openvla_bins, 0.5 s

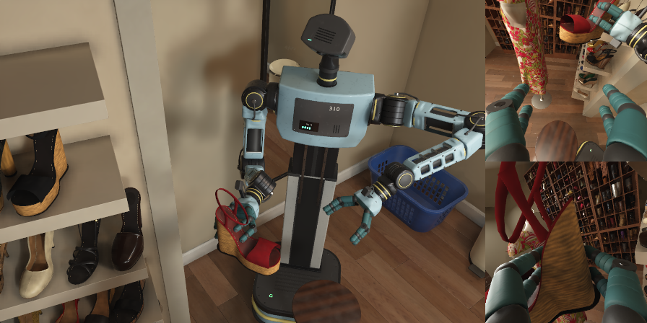R -38 196 1320, -45 57 -69, -85 -4 52, 47, tips 19 -32 130, 19 31 131, -19 41 131, -19 -40 131. L 293 186 1401, -75 66 4, -54 -65 54, 106, tips 19 61 131, 19 -61 131, -19 -61 131, -19 61 131. Camera 2304, 1 -75 -66

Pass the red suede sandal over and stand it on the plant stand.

163 149 170 130 79 86 73 128 128 128 128 128 128 128 128 128 128 128 128 117 150 154 103 141 173 242 128 128 128 128 128 128 128 128 128 128 128 128
